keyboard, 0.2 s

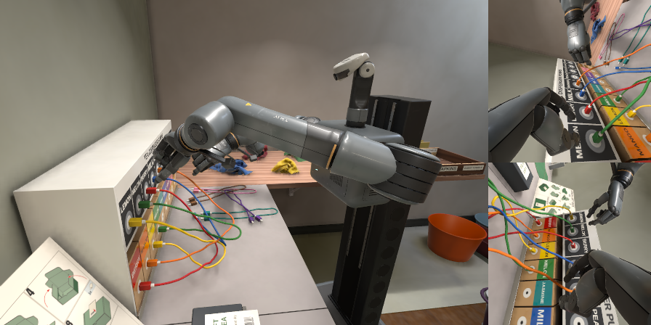R -156 318 831, -69 70 19, -46 -23 -86, 13, tips 17 26 124, 25 66 125, 6 43 75, -13 40 67. L -203 235 586, -65 76 -1, 22 18 -96, 12, tips 16 -27 123, 25 -66 125, 6 -43 75, -13 -40 67. Base. Camera 567, 0 33 94, 100 -1 0

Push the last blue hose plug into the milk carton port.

R> d7 f30 w33 e9 x1
